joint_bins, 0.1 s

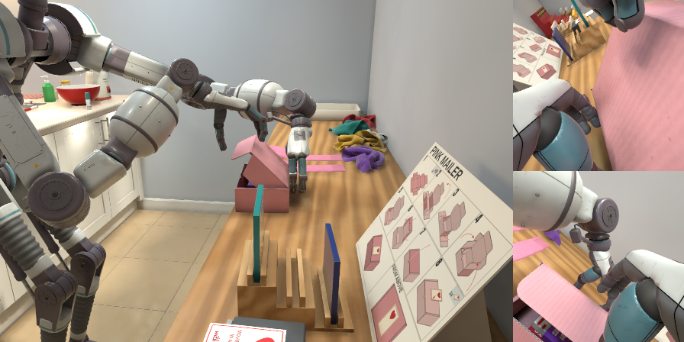R joints 59 19 -39 119 14 -88 34, 709 19 195, 23 6 -97, 94 25 23, 97, tips 22 -1 154, 30 117 155, 6 117 154. L joints 86 21 -62 57 90 -69 -57, 870 44 59, -1 0 -100, -16 99 0, 70, tips 21 -13 154, 30 -104 154, 5 -104 154. Torso joints 480. Base. Camera 934 -1098 476, -15 94 -32, 99 16 -1

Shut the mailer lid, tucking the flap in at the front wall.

134 124 129 120 136 118 125 208 128 128 128 128 128 128 128 128 128 128 128 128 128 128 128 128 152 128 128 128 128 128 128 128 128 128 128 128 128 128
